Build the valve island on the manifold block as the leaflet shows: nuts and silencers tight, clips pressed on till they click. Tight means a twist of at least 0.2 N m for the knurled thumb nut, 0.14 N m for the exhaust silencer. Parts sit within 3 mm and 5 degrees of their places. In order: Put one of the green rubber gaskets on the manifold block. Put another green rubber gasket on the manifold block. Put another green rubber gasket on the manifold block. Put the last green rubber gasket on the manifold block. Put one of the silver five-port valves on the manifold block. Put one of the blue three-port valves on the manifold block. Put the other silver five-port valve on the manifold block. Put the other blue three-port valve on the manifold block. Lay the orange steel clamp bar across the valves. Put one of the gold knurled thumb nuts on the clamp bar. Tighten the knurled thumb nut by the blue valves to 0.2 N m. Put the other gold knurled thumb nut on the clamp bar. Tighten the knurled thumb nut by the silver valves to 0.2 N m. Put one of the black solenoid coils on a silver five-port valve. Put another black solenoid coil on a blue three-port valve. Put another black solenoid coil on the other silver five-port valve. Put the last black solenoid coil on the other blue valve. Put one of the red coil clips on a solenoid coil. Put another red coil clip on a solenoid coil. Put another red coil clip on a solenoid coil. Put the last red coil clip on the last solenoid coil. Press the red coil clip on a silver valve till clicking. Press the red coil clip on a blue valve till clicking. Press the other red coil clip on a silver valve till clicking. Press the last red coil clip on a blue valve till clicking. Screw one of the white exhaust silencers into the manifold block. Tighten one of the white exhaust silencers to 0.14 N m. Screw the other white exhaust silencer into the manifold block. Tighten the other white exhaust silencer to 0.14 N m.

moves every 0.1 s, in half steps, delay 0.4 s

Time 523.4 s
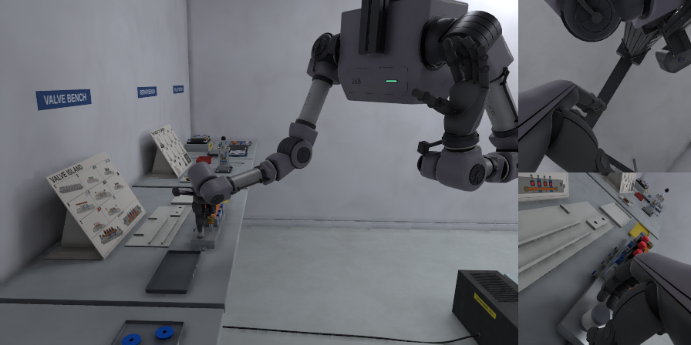C514 R451618539500600500487500599034t515522624i523571625m505571625r489541564l473538558e529556544 L583493429426438473442578478096t515512623i526395624m505394625r484394622l460398603e668546480

Rt499500500i499494500m500495500
Rt500499500i500499500m500495500
Rm500495500
Rt501504499i500496499m500499499
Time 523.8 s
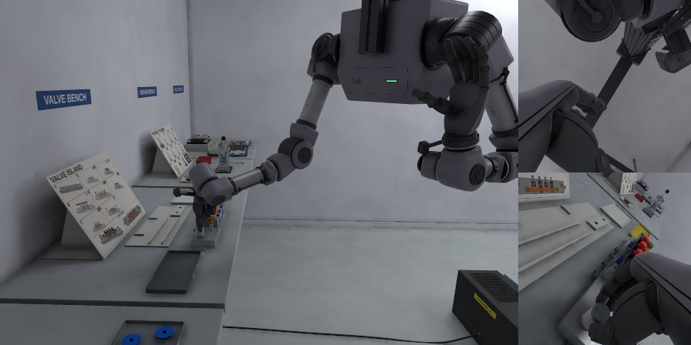C514 R451618538500600500486500599022t515528625i522565626m505565625r489540566l473538559e530556544 L583493429426438473442578478096t515512623i526395624m505394625r484394622l460398603e668546480

Rt501514497i499491498m500496498r500500499l500500499
R500500500500502500500t502521494i499488496m500493496r500500497l500500497
R500500500500510500500t502522493i499487496m500491496
R500500500500520500500t502522493i499487496m500490496r500500497
R500498500500534500500t503522493i499487496r500500497l500500498
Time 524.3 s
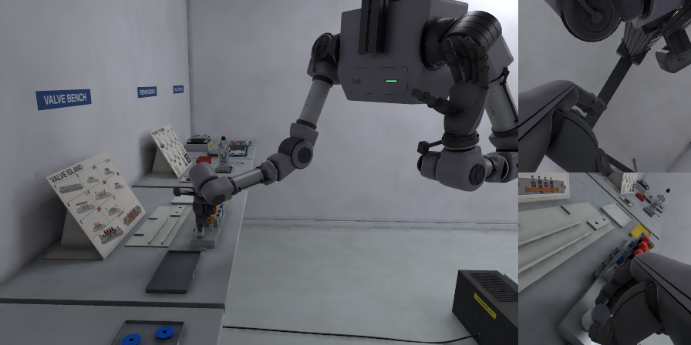C514 R451618539499600500486500599020t515527625i522563626m505561626r489540566l473538559e530556544 L583493429426438473442578478096t515512623i526395624m505394625r484394622l460398603e668546480

R500498500499550498500l500500498
R500500500499556498500r500500497l500500498
R500500500500558500500t505521493m500491496r500501497l500501498
R503498501500560500500t507522493l500501498
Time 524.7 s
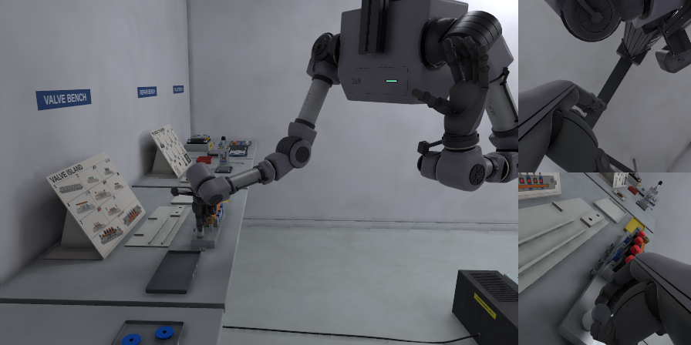C514 R451618539499600500497500600017t513529624i522562626m505560625r489540562l473538556e528555543 L583493429426438473442578478096t515512623i526395624m505394625r484394622l460398603e668546480

R503498501499554498500t508525491i499486495m500489495r500501498l500501498
R502500499501538497500t509528490i499485495m500487494r500501498l500501498
R502498499501524497500t510530488i499485494
Rt511529489r500501499l500501499
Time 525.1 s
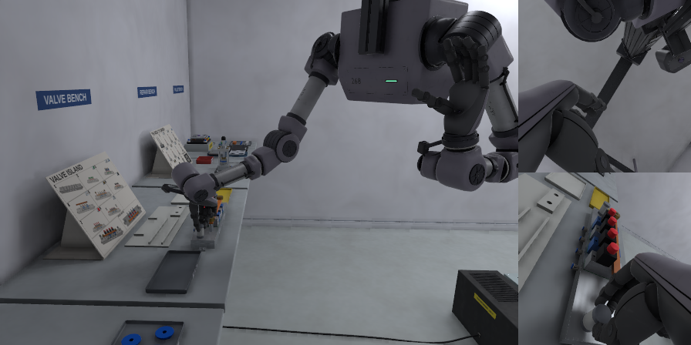C514 R451618539499600500539501592017t511529624i522561626m505560625r488541558l473539554e518550540 L583493429426438473442578478096t515512623i526395624m505394625r484394622l460398603e668546480

Rl500501499
hold
hold
Rt506516496i499492498m500493497
